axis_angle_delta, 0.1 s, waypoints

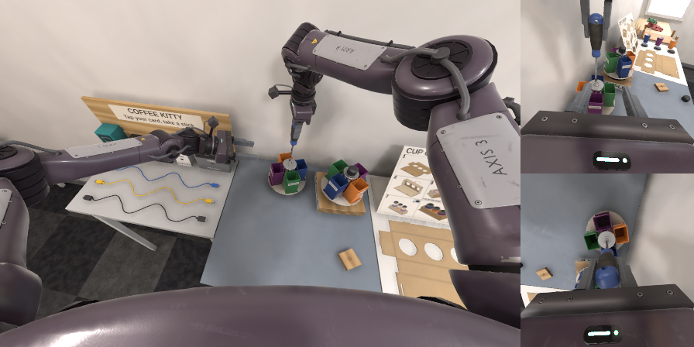R 645 -126 320, 0 1 -100, 100 4 0, 33. L 587 27 285, 13 -93 -34, -99 -14 1, 52. Base. Camera 131 2 791, 58 -1 -82, -1 -100 0

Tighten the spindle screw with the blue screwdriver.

right position: 0.0 -0.1 -0.1; rotation: -0.99 0.10 0.04 0.6; gripper: 0.0
left position: 0.0 -0.1 0.0; rotation: 0.60 -0.17 0.79 0.3
base: 0.0 0.0 0.0
